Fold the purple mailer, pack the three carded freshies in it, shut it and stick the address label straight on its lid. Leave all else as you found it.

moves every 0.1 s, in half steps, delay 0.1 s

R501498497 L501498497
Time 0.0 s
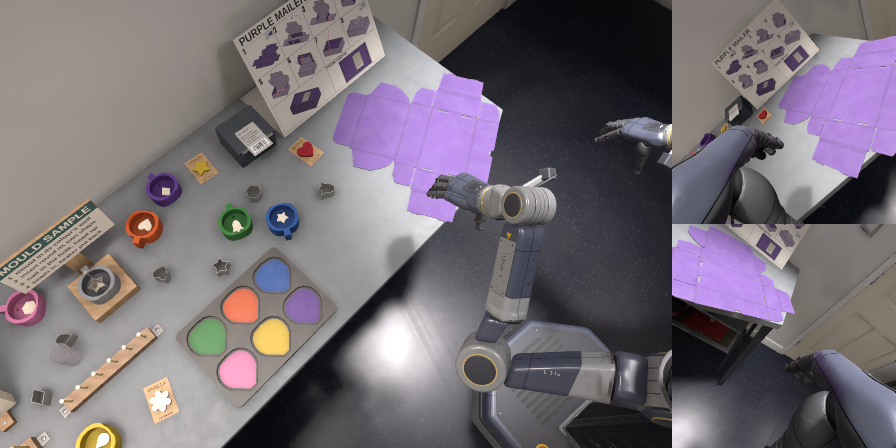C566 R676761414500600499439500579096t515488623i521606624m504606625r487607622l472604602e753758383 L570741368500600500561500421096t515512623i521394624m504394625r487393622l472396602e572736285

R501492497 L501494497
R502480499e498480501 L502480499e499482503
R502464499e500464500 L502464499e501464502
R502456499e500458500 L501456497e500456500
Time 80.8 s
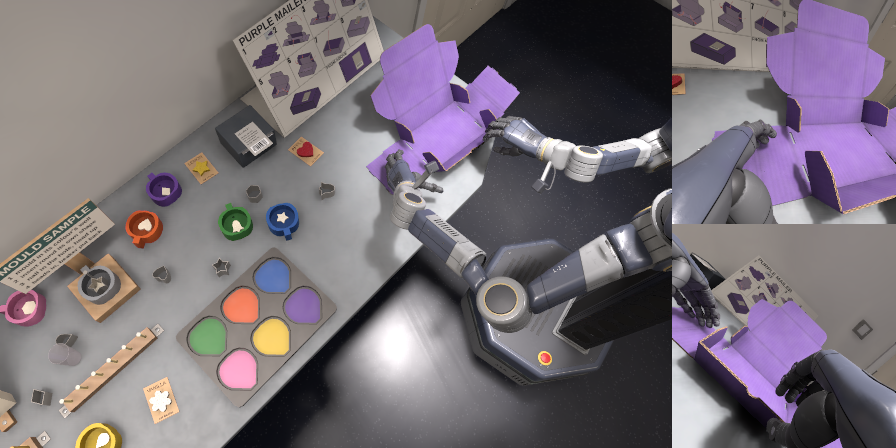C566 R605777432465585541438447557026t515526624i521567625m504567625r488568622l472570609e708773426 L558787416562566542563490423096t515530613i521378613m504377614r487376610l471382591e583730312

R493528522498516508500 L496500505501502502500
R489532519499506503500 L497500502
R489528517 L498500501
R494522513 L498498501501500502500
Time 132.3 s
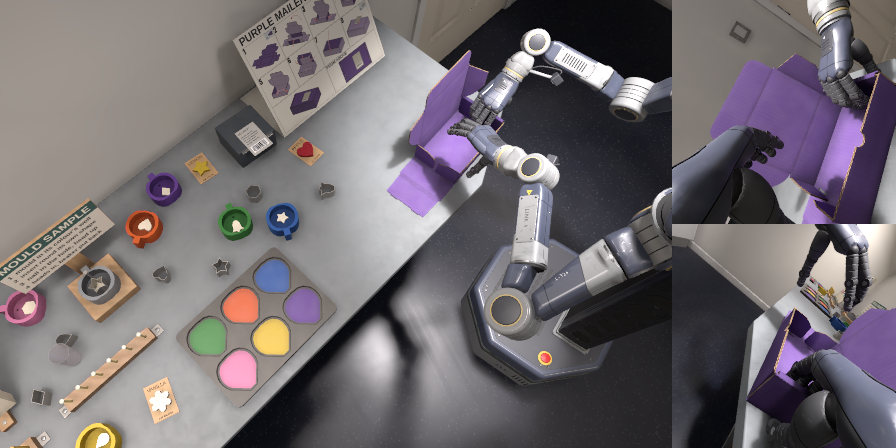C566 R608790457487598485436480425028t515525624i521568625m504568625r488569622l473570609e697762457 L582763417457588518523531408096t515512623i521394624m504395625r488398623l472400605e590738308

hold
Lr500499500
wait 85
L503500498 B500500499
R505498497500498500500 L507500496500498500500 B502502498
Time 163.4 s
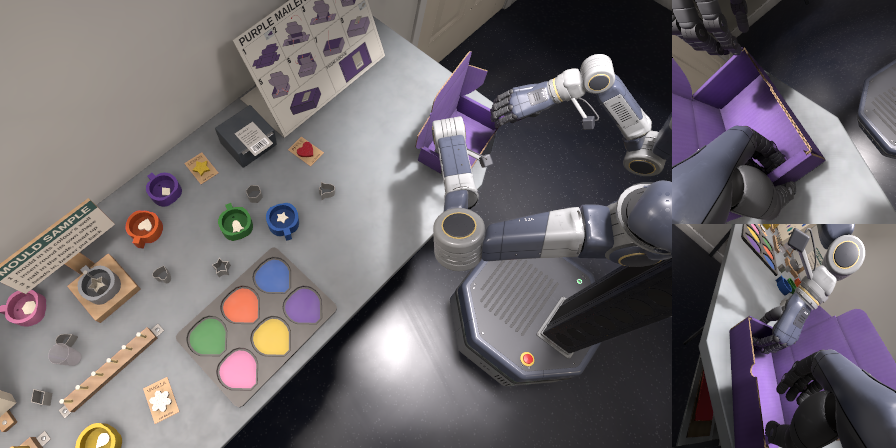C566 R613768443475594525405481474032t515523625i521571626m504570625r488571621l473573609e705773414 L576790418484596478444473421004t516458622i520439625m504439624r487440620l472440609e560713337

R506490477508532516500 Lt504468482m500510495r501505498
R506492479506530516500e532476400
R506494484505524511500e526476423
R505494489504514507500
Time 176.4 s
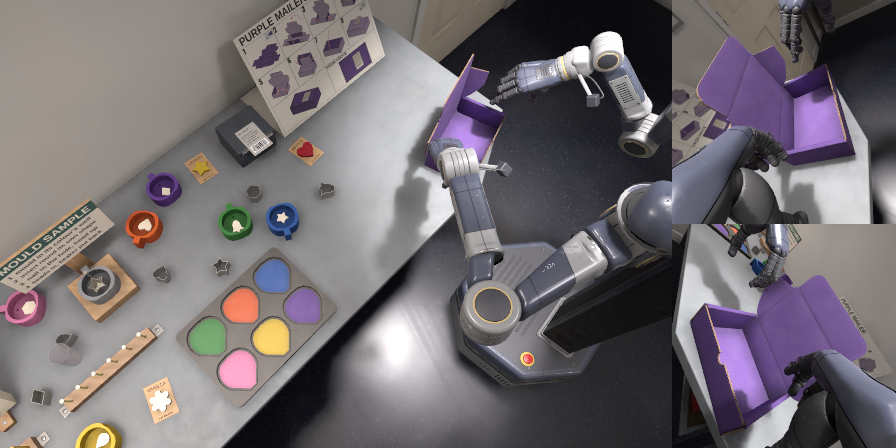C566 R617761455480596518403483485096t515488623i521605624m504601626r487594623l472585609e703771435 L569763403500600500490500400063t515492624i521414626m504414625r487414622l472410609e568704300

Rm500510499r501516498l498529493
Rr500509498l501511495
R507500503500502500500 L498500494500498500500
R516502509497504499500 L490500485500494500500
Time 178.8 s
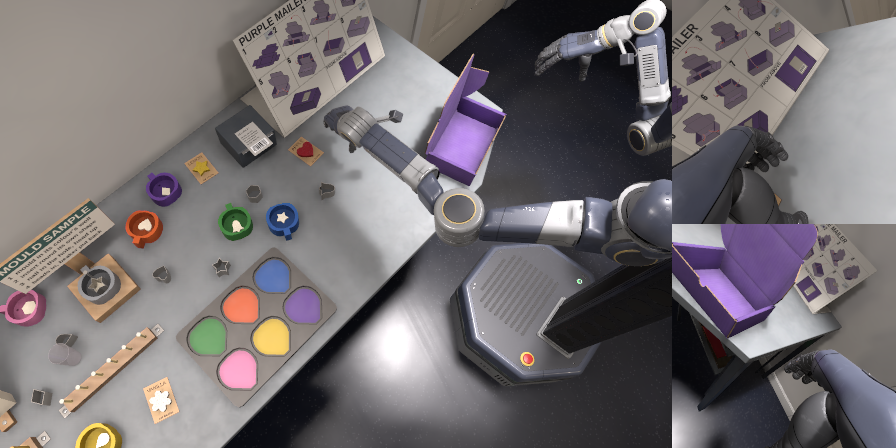C566 R654766481500600500402500520096t515488623i521606624m504606625r488606621l472604602e709770435 L509776435500600500531500405063t515492624i521414626m504414625r487414622l472410609e561714348

hold
hold
hold
L502498499500498500500
hold
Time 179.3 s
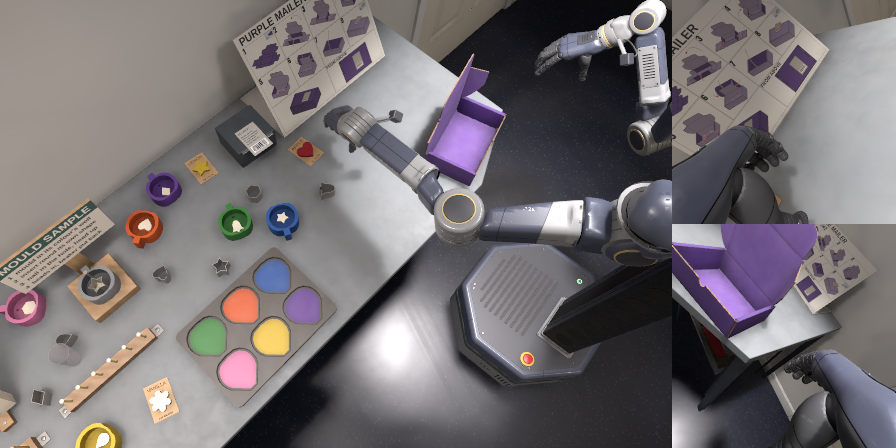C566 R654766481500600500402500520096t515488623i521606624m504606625r488606621l472604602e709770435 L509776435500600500531500405063t515492624i521414626m504414625r487414622l472410609e561714348

B502502500
B511508500
B523517500
B534525500
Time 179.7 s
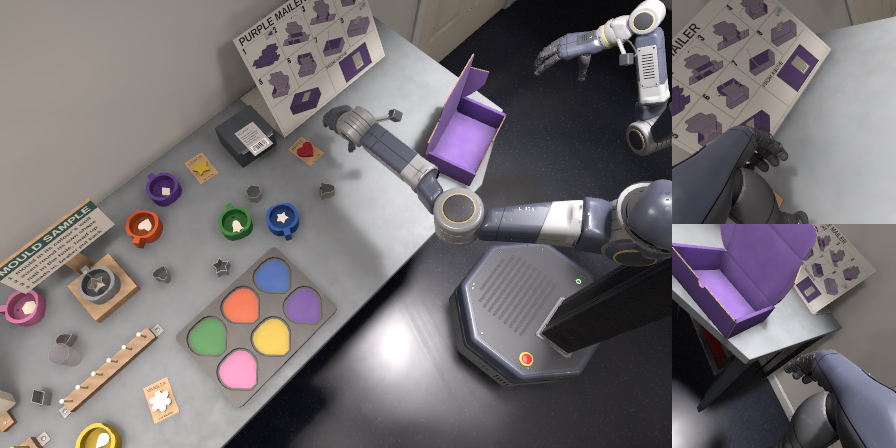C566 R651765481499600500402499520096t515488623i521606624m504606625r488606621l472604602e703770436 L506775435499600500532501405063t515492624i521414626m504414625r487414622l472410609e555714349

B539529500
B538528500
B531523500
B519514500
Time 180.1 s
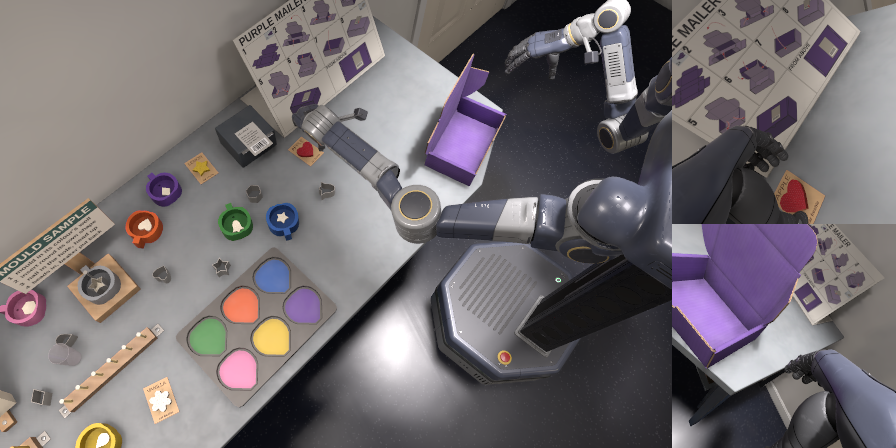C566 R628766482501600500402501520096t515488623i521606624m504606625r488606621l472604602e683770437 L483777436501600500532500405063t515492624i521414626m504414625r487414622l472410609e535714350

hold
hold
hold
hold
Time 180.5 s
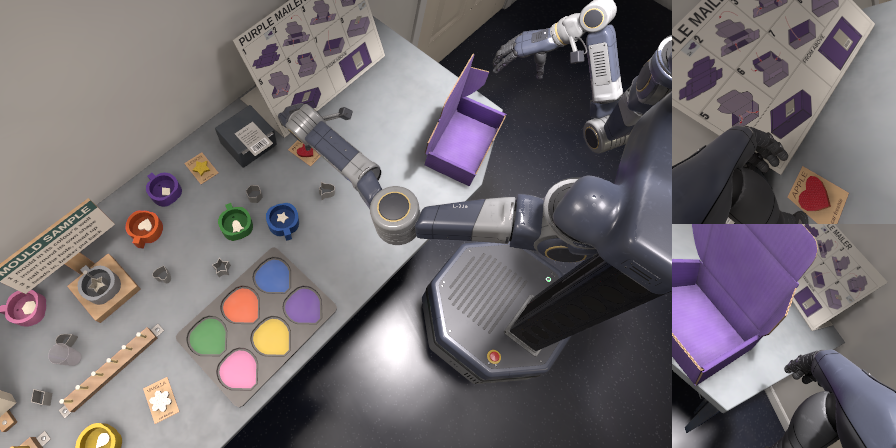C566 R627765482500600500402500520096t515488623i521606624m504606625r488606621l472604602e681770437 L482775436500600500531500405063t515492624i521414626m504414625r487414622l472410609e533713349

L494506499
hold
hold
hold
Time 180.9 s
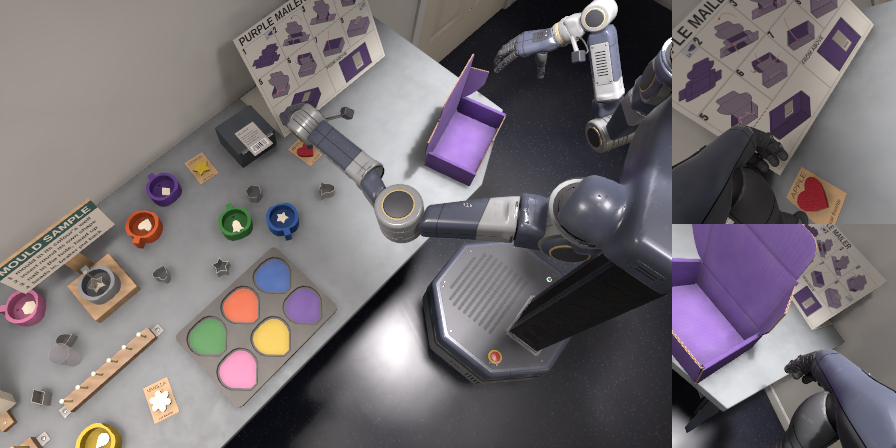C566 R625766482500600500402500520096t515488623i521606624m504606625r488606621l472604602e681770437 L481776437500600500532500405063t515492624i521414626m504414625r487414622l472410609e533714350

hold
hold
hold
hold
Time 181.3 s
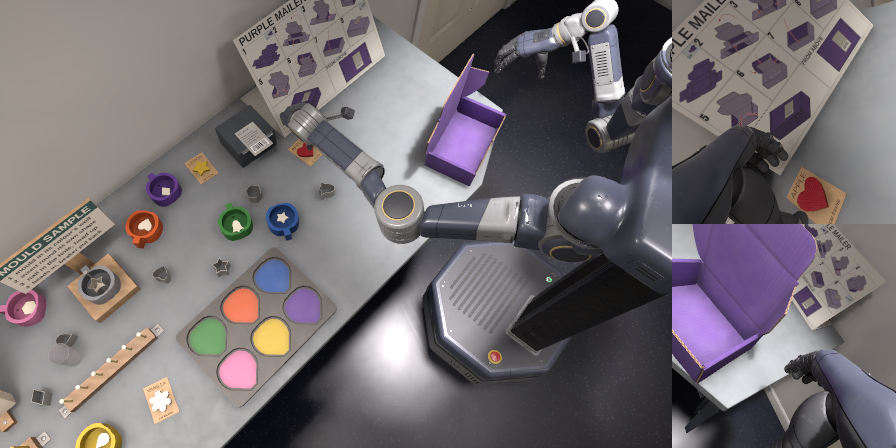C566 R626766482500600500402500520096t515488623i521606624m504606625r488606621l472604602e681770437 L481776436500600500532500405063t515492624i521414626m504414625r487414622l472410609e533714350

hold
hold
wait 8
L503510498t500497501m500501500r500502500l501504500
L503522498t500490500i500503500m500503500
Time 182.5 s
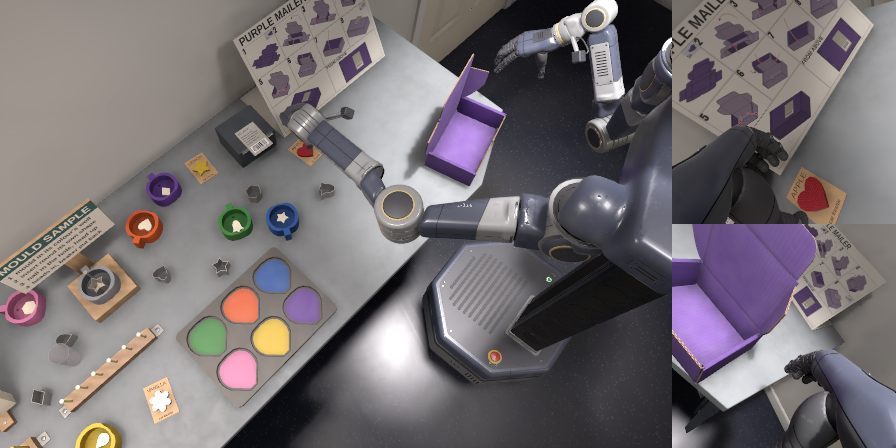C566 R626766482500600500402500520096t515488623i521606624m504606625r488606621l472604602e681770437 L481776436500600500532500405063t515492624i521414626m504414625r487414622l472410609e534714350

L502536499t500496501i500501500m500501500
L501546497t500490499i500505499m500503499
L501552497t500505500i500500499m499500500
L501550497
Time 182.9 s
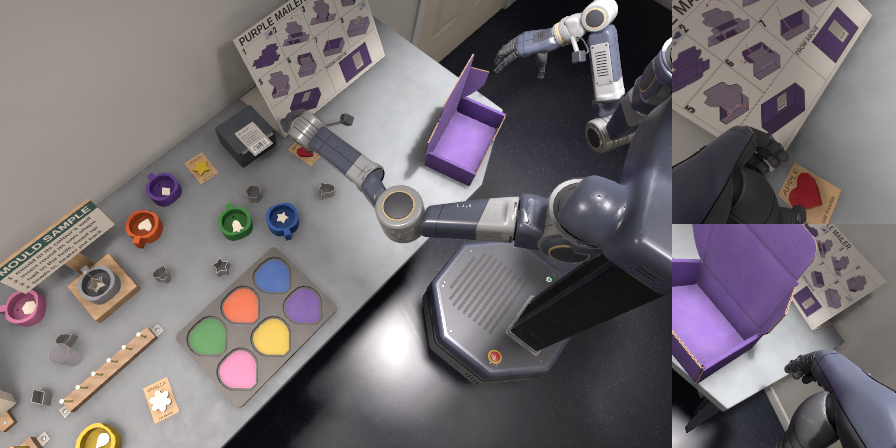C566 R626766482500600500402500520096t515488623i521606624m504606625r488606621l472604602e681770437 L481785436500600500532500405051t515483624i521418625m504417625r487416622l473414609e536720352

L503540498i500498500m500499500
L502526496
L503512498
L502508496498500501500
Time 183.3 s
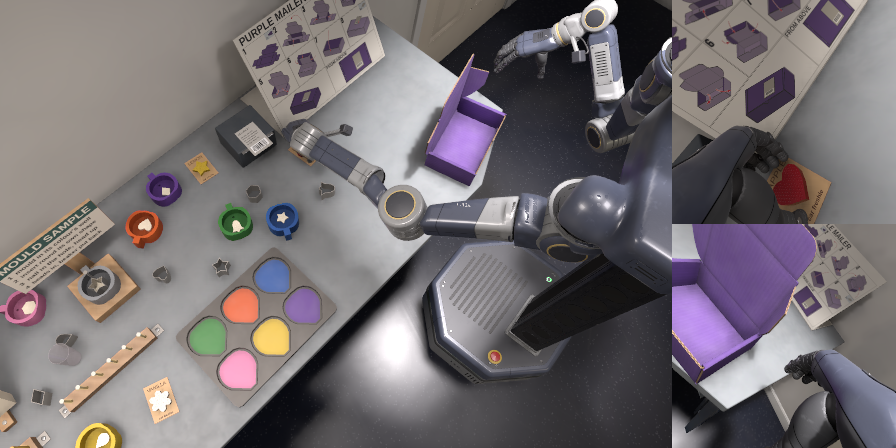C566 R626765482500600500402500520096t515488623i521606624m504606625r488606621l472604602e681770437 L481792436500600500532500405059t515490624i521416625m504416625r487416622l473414609e537723355

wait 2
Lm500500501
Lt499500500
hold
Lt499499500
hold
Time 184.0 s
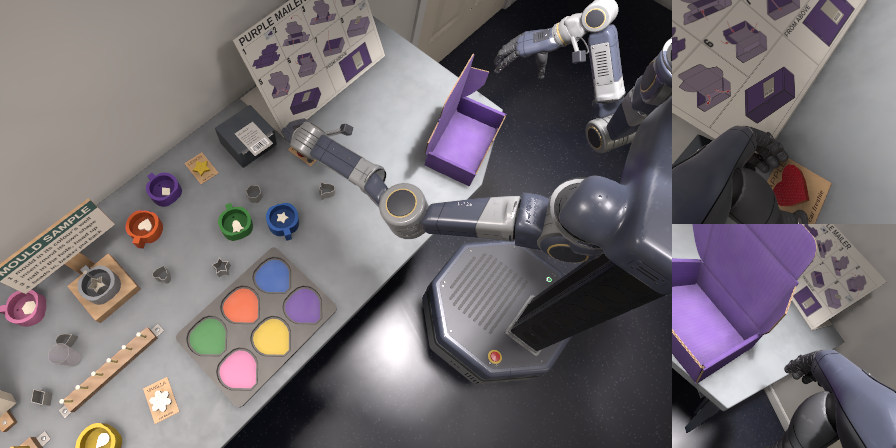C566 R626766482500600500402500520096t515488623i521606624m504606625r488606621l472604602e681770437 L481792436499600500532500405059t515491624i521416625m504417625r487416622l473414609e537723355

Lm499499501
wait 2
Lt500491500i500509500m500508500r500508500l500509500
Lt500487500i500513500m500512500r500512500l500512500
Li500512500m500512500r500512500l500512500
Lt500488500i500511500m500512500r500513499l500512500
Lt500489500i500499500m500512500r500513499l500512500
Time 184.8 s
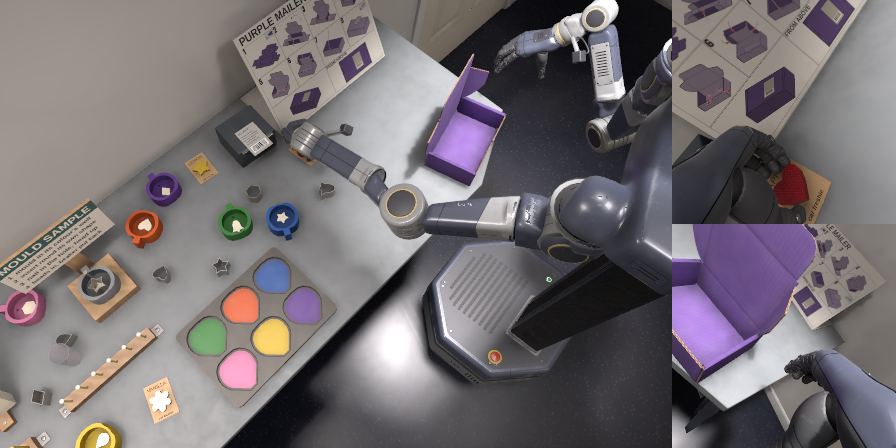C566 R626766482500600500402500520096t515488623i521606624m504606625r488606621l472604602e681770437 L481792436500600500532500405042t515484625i521425625m504428625r487428622l473427609e537722355

Lt500499500i500501500m500505500r500504500l500503500
Lt501494499i500504499m500498499
Lt501489498i500510499m500497499
Lt501484497i500512498m500499499
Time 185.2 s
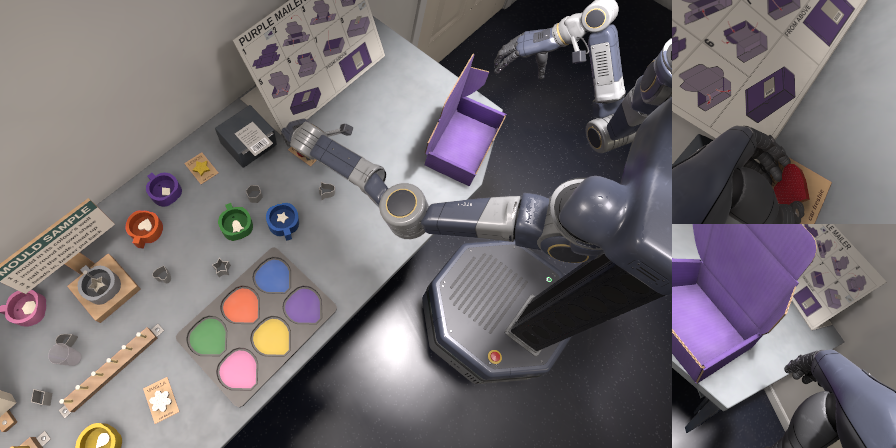C566 R626766482500600500402500520096t515488623i521606624m504606625r488606621l472604602e681770437 L481792436500600500532500405037t515482625i521425625m504434625r487434622l473432609e537722355

hold
L503502498t501482496i500514497m500504499r500502500l500503500
L503490498i499513498r500503500
L502470496i499514498
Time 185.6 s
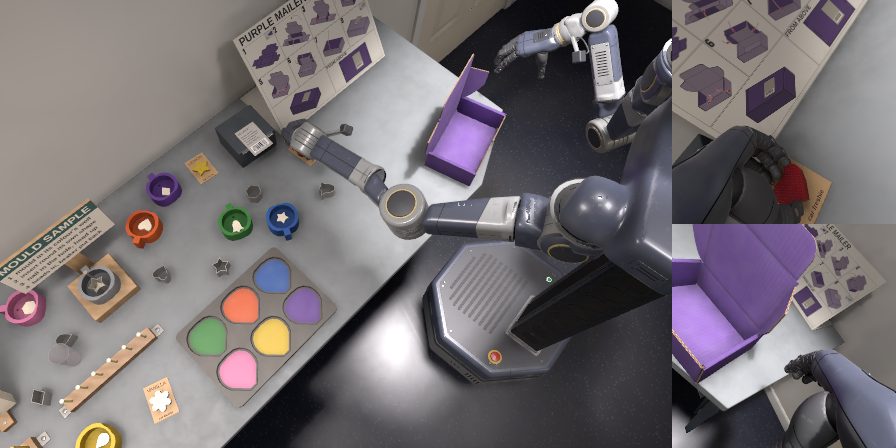C566 R626766482500600500402500520096t515488623i521606624m504606625r488606621l472604602e681770437 L481792436500600500532500405034t514480624i522426626m504435624r487435622l473433609e537722355

L502446496t503486497m500501500e485468481
L516440492t503489498i499513497
L536448478499504498500
L558464464498508497500m501500500
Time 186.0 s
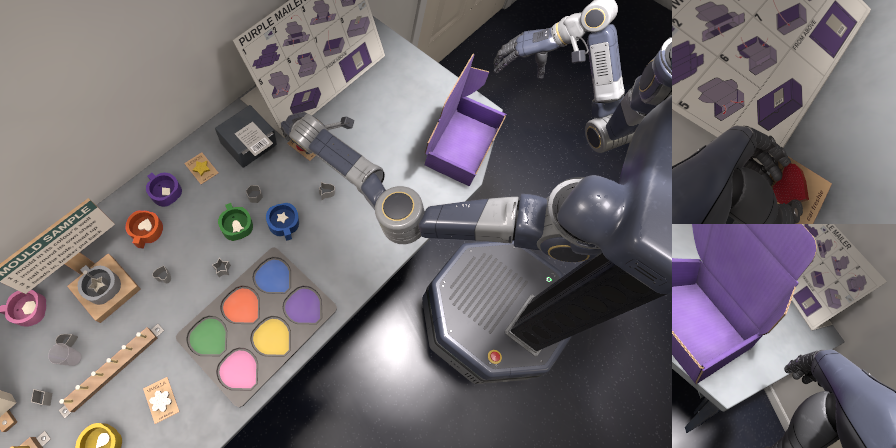C566 R626766482500600500402500520096t515488623i521606624m504606625r488606621l472604602e681770437 L483782435500600500531500405034t515480624i521426626m504436624r487437622l473434609e533716346

L576480455497510495500t502486498i500512498e492486423
L583488452497510495500t502484497i500513498e496484426
L587490450495510496500t502482497i500514498m500501500e501486430
L588490451495512496500t502483497i499515497e506490436
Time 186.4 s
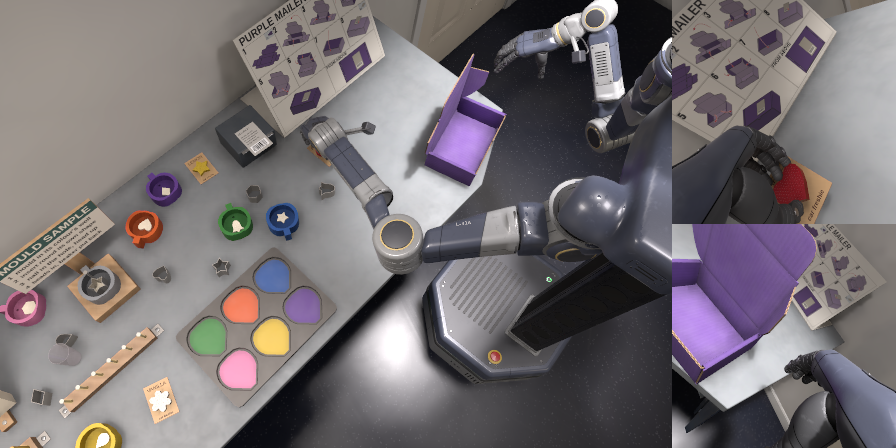C566 R626766482500600500402500520096t515488623i521606624m504606625r488606621l472604602e681770437 L499778425502600497524497403034t515480624i521425626m505436624r487437622l473434609e533713328

L586490452497512495500e510492438
L585492451497510495500m500502499e510488443
L587492450497510495500e512488446
L587490450495512496500e513486451
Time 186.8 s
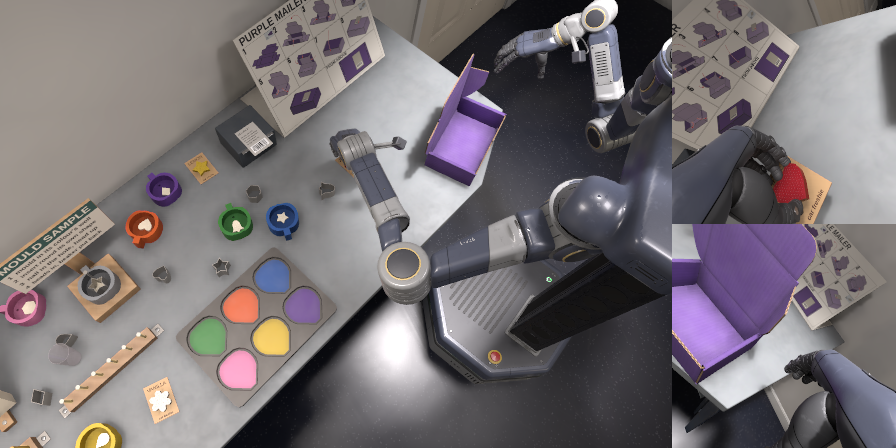C566 R626766482500600500402500520096t515488623i521606624m504606625r488606621l472604602e681770437 L518776414504600494516494402034t515479624i521425626m504436624r487437622l473434609e535710315

L586490452495512496500e513486455
L586492452497512495500e516490458
L585492451497512495500e517488457
L585492451495510496500
